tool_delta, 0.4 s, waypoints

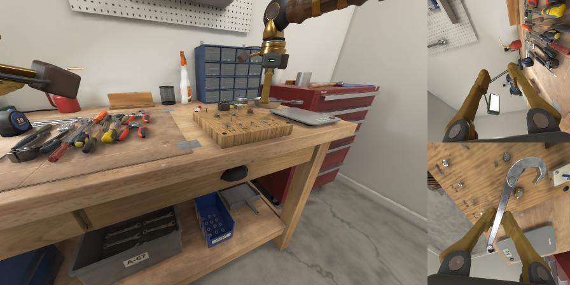R 166 76 479, -1 100 0, 29 0 96, 12. L -268 -13 196, -52 0 85, 0 100 0, 36. Camera 171, 0 44 90, 100 -1 0

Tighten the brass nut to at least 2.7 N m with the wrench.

R490518528499500493488 L500500500
